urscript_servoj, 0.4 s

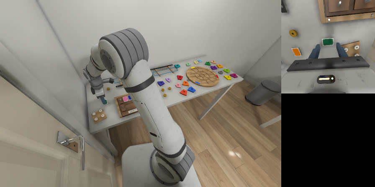R joints -37 30 102 0 48 -65, 487 325 871, 1 0 -100, -98 -22 -1, 55. Torso joints 415. Base. Camera 1 138 1444, 65 -10 -75, -15 -99 0
servoj([-0.6513, 0.5259, 1.7737, -0.0016, 0.8336, -1.1417])
rq_move(127)
set_torso([0.415])
set_base([0.000, 0.000, 0.0000])

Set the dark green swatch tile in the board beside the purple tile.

servoj([-0.6510, 0.5653, 1.7907, -0.0017, 0.7770, -1.1243])
